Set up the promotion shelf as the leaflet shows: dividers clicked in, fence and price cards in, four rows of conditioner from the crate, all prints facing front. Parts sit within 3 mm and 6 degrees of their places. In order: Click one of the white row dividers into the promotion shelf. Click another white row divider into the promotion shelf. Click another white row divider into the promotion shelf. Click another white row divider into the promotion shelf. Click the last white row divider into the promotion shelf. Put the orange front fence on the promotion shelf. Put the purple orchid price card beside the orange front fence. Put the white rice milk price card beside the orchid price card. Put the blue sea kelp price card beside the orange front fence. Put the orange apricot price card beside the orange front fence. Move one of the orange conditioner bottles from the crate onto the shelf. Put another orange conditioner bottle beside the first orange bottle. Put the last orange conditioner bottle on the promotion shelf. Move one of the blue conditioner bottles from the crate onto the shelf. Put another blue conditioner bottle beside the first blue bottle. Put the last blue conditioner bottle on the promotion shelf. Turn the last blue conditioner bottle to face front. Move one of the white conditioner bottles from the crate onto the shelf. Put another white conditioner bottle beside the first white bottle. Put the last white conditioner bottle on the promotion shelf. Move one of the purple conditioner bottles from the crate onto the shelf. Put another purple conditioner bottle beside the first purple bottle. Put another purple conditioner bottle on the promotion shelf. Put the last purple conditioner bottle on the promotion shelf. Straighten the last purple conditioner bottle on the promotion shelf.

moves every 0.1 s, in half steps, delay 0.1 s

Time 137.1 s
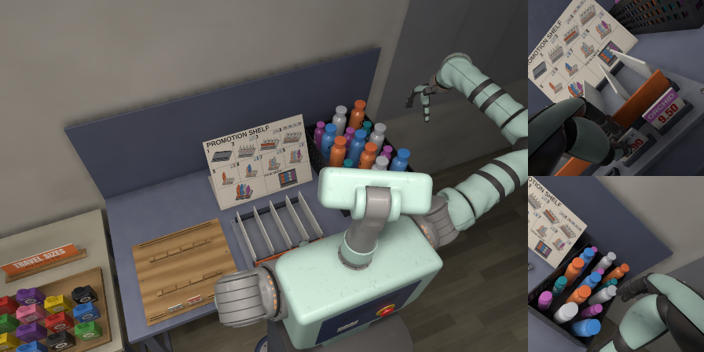C552 R619713480502597475471524593081t513490603i518589604m503590605e660677406 L534828413496600509540509409000t513468605i521457606m506456605e479768356

Lt500501500m500499500
Lt501501500i501497501m500498500
Lt501501500i501493502m500497500
Lt500505499i501490501m500494500
Li499491499m500493500
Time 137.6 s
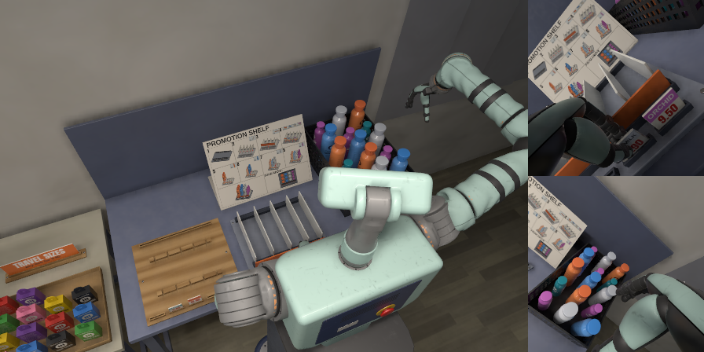C552 R619713480502597475471524593081t513490603i518589604m503590605e660677406 L534828413496600509540509409003t513471605i521455606m505454605e479768356

Lt499503500
Lt499500500i499496498
Li500498499m500499500
Lt500499500
L499496497i500501500
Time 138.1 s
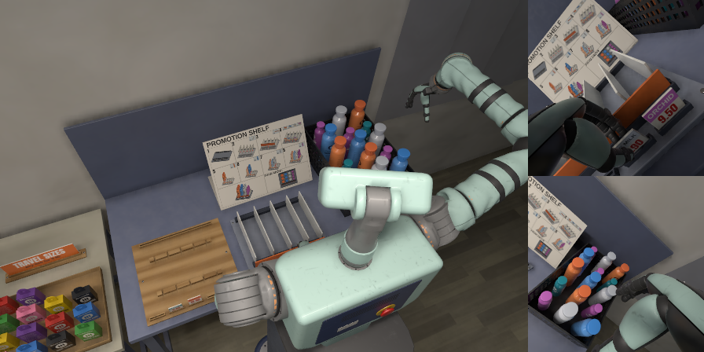C552 R619713480502597475471524593081t513490603i518589604m503590605e660677406 L534828413496600509540509409014t512474605i520447605m505448605e479768356

L499486497
L498474499
L499456497
L494442494e487500494
L476446488
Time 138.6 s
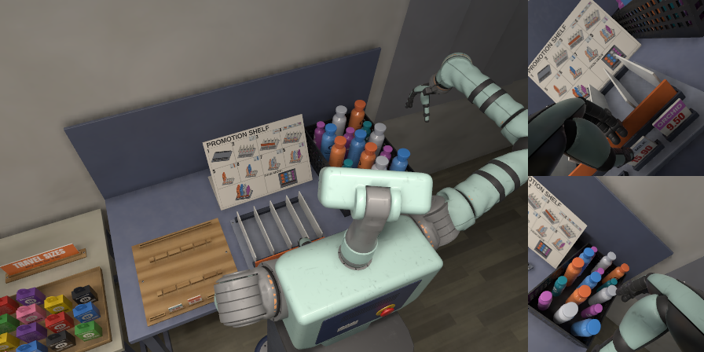C552 R619713480502597475471524593081t513490603i518589604m503590605e660677406 L534820413497600508540509409013t513474605i520448605m505448605e478769355

L456460481500502500500
L428478470
L406492459e410488465
L393498455e398476463
L387498453497502501500e396464458
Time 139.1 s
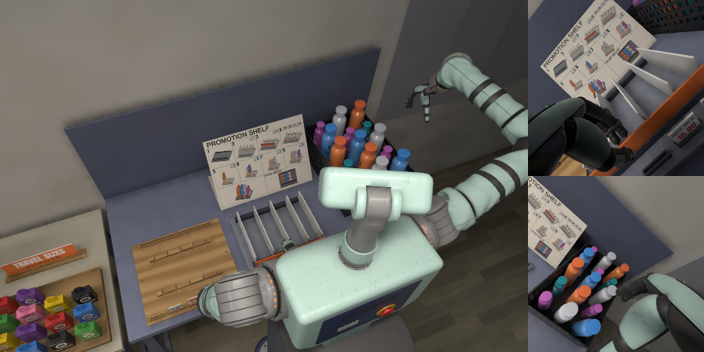C552 R619713480502597475471524593081t513490603i518589604m503590605e660677406 L517813406497600509539509408013t513474605i520448605m505448605e462767348

L387498453e397452454
L387498453e400440453
L388498451498502499500e406430453
L391498452e414424453
L402496458e431426459
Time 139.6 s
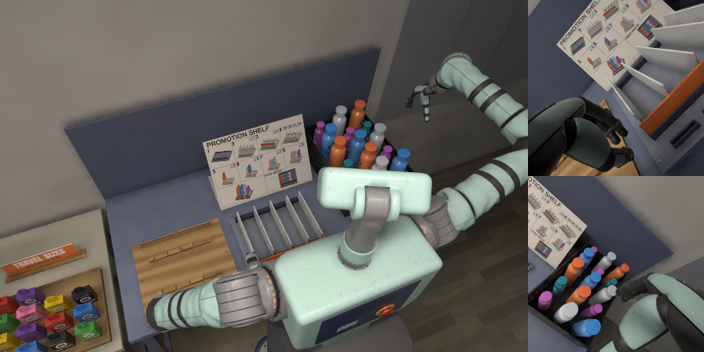C552 R619713480502597475471524593081t513490603i518589604m503590605e660677406 L486813393498600507537508407013t513474605i520448605m505448605e433753336

L419496465
L444496478499502502500
L469498486
L487498494
L497498497
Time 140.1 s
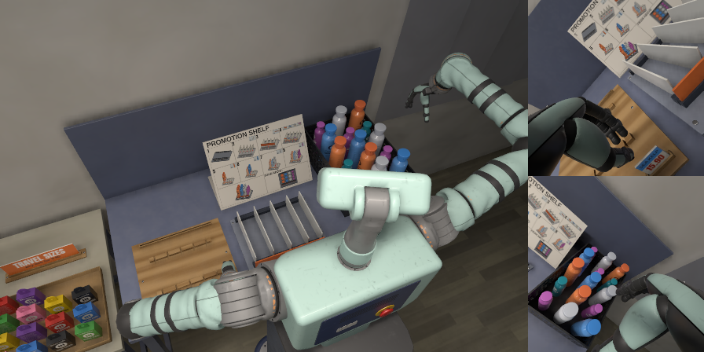C552 R619713480502597475471524593081t513490603i518589604m503590605e660677406 L469813386497600507536507407013t513474605i520448605m505448605e421738327

hold
hold
L501506498
L499520497
L499534497
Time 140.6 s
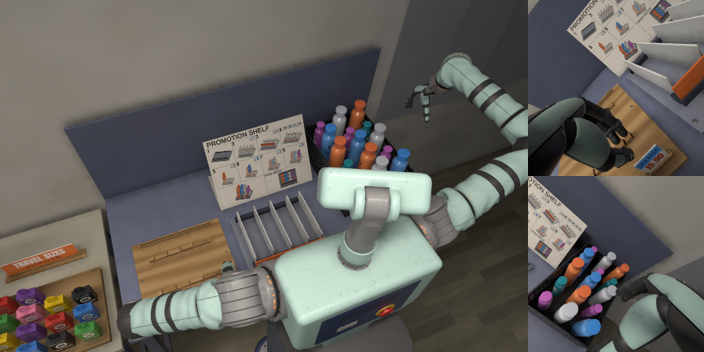C552 R619713480502597475471524593081t513490603i518589604m503590605e660677406 L469814386497600507536507407013t513474605i520448605m505448605e421738327

L499544497e512520508
L499544497e511518510
L501538498
L499530497
L499522497
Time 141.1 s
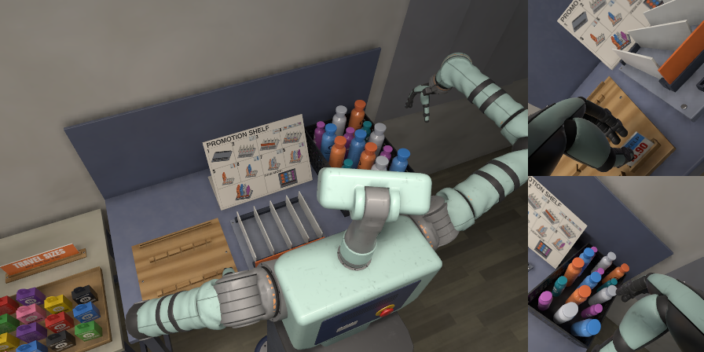C552 R619713480502597475471524593081t513490603i518589604m503590605e660677406 L469826386497600507536507407013t513474605i520448605m505448605e425743328

L499510497
hold
hold
L500498500500498500500
hold
Lt500494500i500505500m500505500
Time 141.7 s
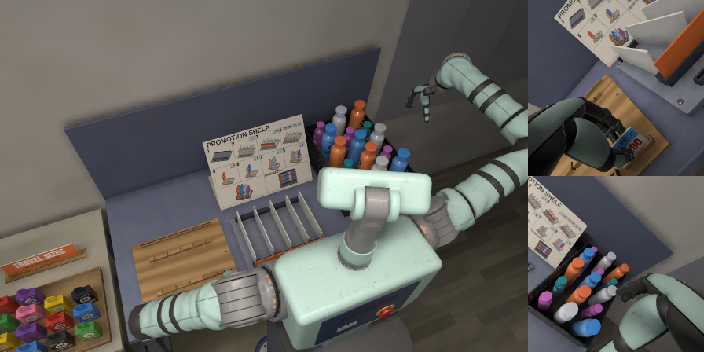C552 R619713480502597475471524593081t513490603i518589604m503590605e660677406 L469829386497600507536507407013t513474605i520448605m505448605e426745328

hold
Lt500494500i500506500m500505500
Lt500494500i500506500m500505500
Lt500495500i500506500m500505500
Lt500499500m500505500
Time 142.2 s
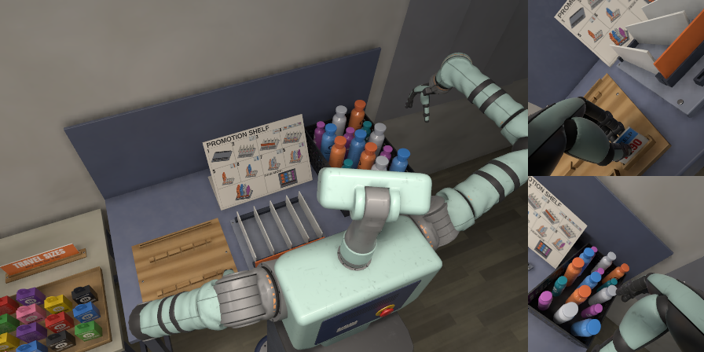C552 R619713480502597475471524593081t513490603i518589604m503590605e660677406 L469829386497600507537507407002t513468605i520454606m506453605e426745328

L499498497t500495498i499503499m500501499
Lt501490496i498504498m499502498
L499494497t501488496i499503498
L499484497i499502499
L498468499t501490497i500501499
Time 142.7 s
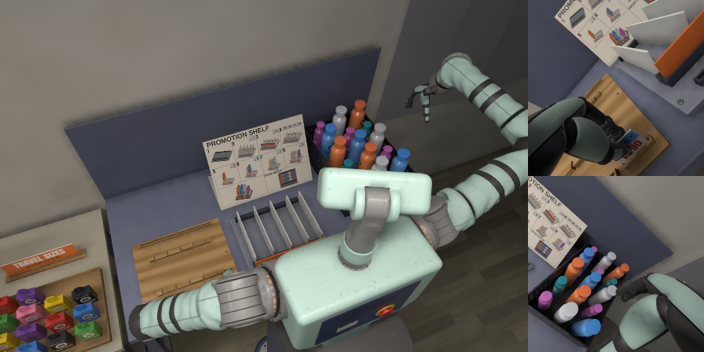C552 R619713480502597475471524593081t513490603i518589604m503590605e660677406 L469828386497600507537507407000t512468605i520457606m505456605e426745328

L500450500i499502498e483474501
L508444501501500498500
L520452504i500501499
L537468514501500496500
L560482523502500492500
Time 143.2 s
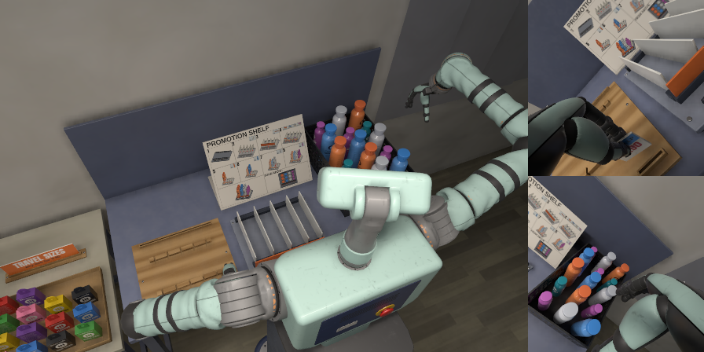C552 R619713480502597475471524593081t513490603i518589604m503590605e660677406 L471817387498600507537507407000t511468605i519458606m505454605e423741328

L579492530503500490500e538548533
L592496534505500491500e550556541
L595498537506500489500e559558540
L597496538506500489500e565552538
L596500535504500489500e568546537
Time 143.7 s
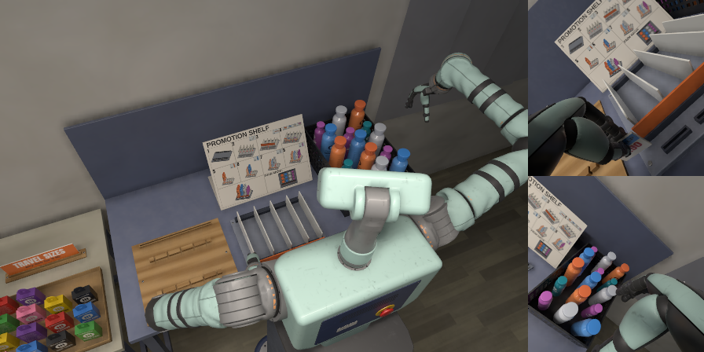C552 R619713480502597475471524593081t513490603i518589604m503590605e660677406 L493815396506599510538507408000t512468605i520458606m505454605e435754336

L590504533504500489500t503490496i500500499m500503498e568540537
L576512527505500491500e560532530
L555520520504500493500e545520523
L532522510
L511520504
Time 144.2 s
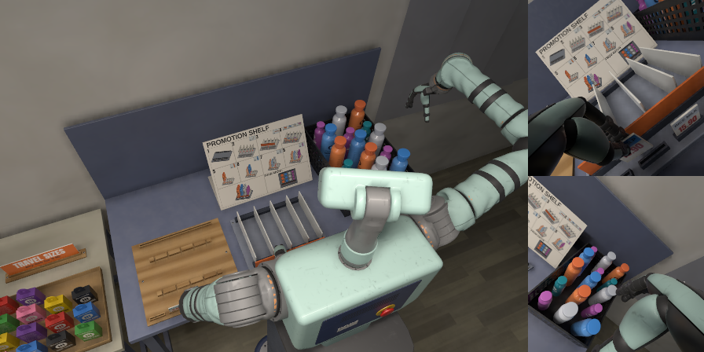C552 R619713480502597475471524593081t513490603i518589604m503590605e660677406 L516818405515598513538507408000t512467604i520457606m505454605e452764346

L503514499
hold
L499500497
hold
Li499501499
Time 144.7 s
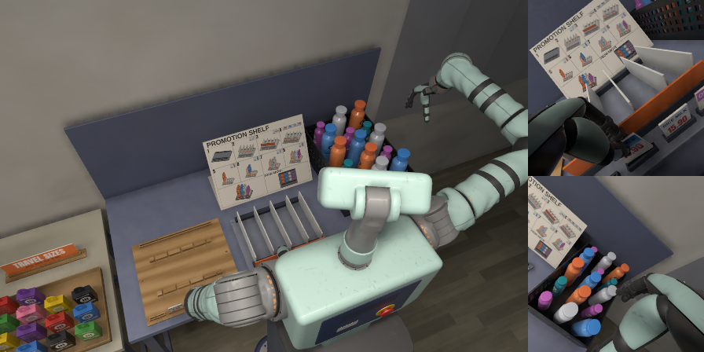C552 R619713480502597475471524593081t513490603i518589604m503590605e660677406 L518822406515598514538507408000t512467604i520457606m505454605e454765346

L499496497501500498500
L499496497501498498500
L499496497499492497500
L499496497497488497500
L499496497497486495500
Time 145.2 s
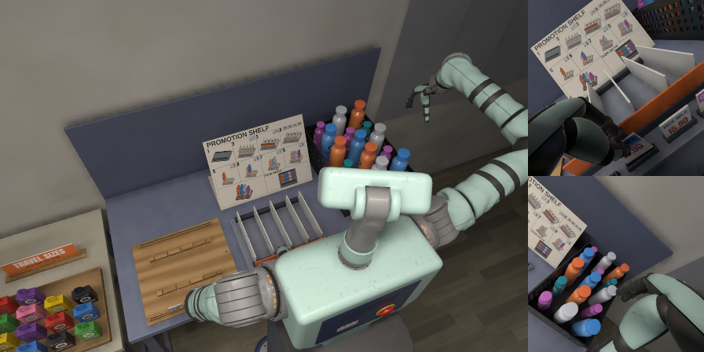C552 R619713480502597475471524593081t513490603i518589604m503590605e660677406 L518821406516598514540507408000t512467604i519457606m505454605e455765345

L498494499499484496500
L498494499499484496500
L499496497499488497500
hold
L499496497501498498500
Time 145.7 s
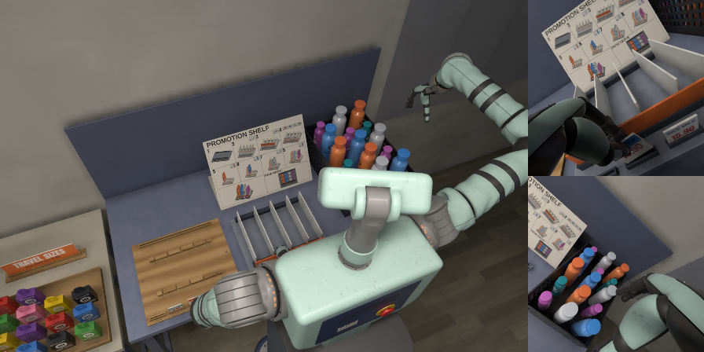C552 R619713480502597475471524593081t513490603i518589604m503590605e660677406 L518821406518597514553502415000t512467604i519457606m505454605e459768342

hold
hold
hold
L500502500502500501500e499498508
L500506500504502501500
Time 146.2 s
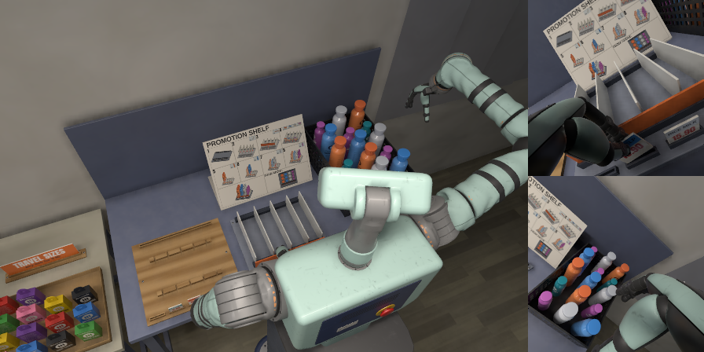C552 R619713480502597475471524593081t513490603i518589604m503590605e660677406 L518821406518597514554502416000t512467604i519457606m505454605e459768342

L498506499502502501500
L496504501
L497504501
L498504499
L499504497
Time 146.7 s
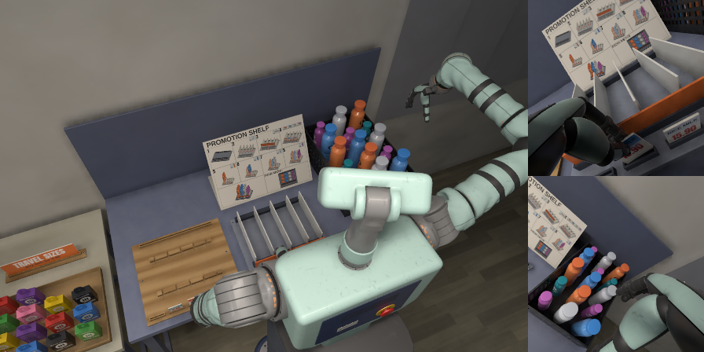C552 R619713480502597475471524593081t513490603i518589604m503590605e660677406 L518823407518597515553503415000t512467604i519457606m505454605e458768343

L497504497
hold
hold
Lt504491497i500502498m500503499
hold
L499498497
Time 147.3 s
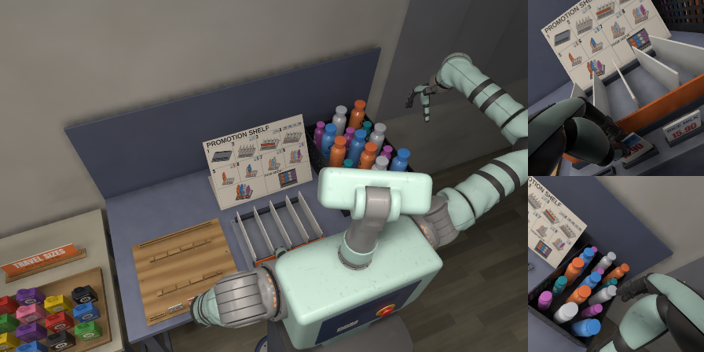C552 R619713480502597475471524593081t513490603i518589604m503590605e660677406 L518824407518597515553503415000t512467604i519457606m505454605e458768343

L497500497
L493502496
L497502497498500506500
L504502499496500513500
L508502501494500517500
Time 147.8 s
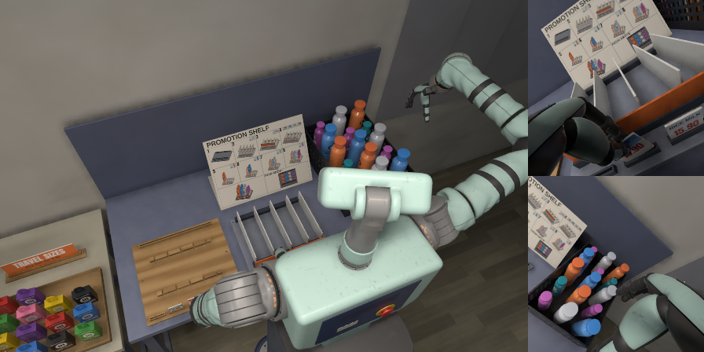C552 R619713480502597475471524593081t513490603i518589604m503590605e660677406 L517825406516598515553504415000t512467604i520457606m505454605e459768343

L510504501494500519500
L508504502494500517500e531506514
L506504502494500511500
L503500499496500505500
L499498497499500502500
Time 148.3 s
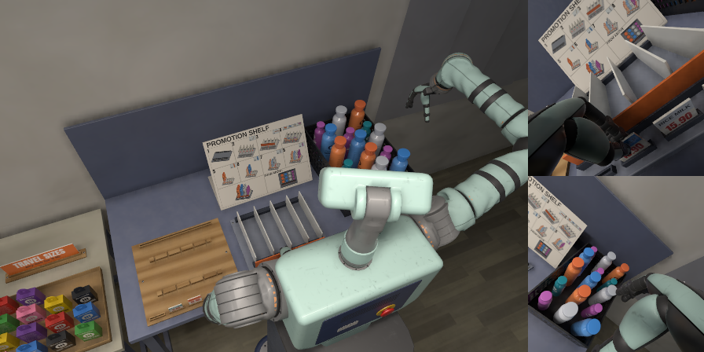C552 R619713480502597475471524593081t513490603i518589604m503590605e660677406 L519826407501600509552507415000t513467604i520457606m505454605e467770346

hold
hold
L499490497
L499484497
L499480497501502496500
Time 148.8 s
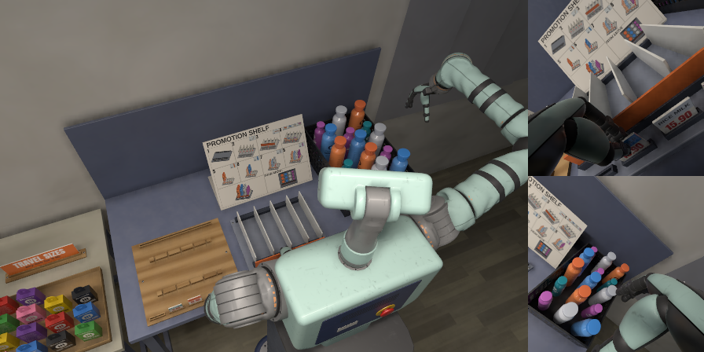C552 R619713480502597475471524593081t513490603i518589604m503590605e660677406 L519826407501600508552507415000t513467604i520457606m505454605e467770345

L499480497502502492500
L497484497502504488500
L494490494503506484500
L494490494504508480500
L493490496502508480500e456480505
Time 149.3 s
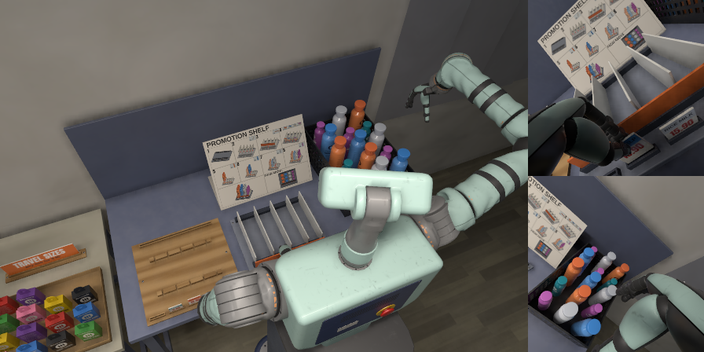C552 R619713480502597475471524593081t513490603i518589604m503590605e660677406 L519822407510599510550504413000t513467604i520457606m505454605e462769344

L495492496502506482500e464482507
L497494497502504486500
L499496497501504492500
hold
L499498497
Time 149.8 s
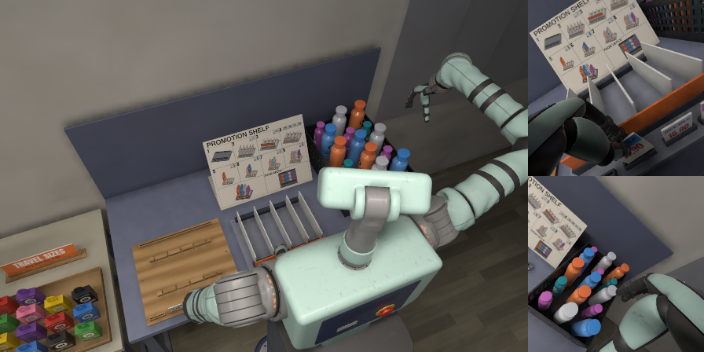C552 R619713480502597475471524593081t513490603i518589604m503590605e660677406 L518820406524596511545499411000t513467604i520457606m505454605e453765345

hold
hold
L499498497503494503500
L499500497504488508500
L499502497506488508500
L501504496506488508500
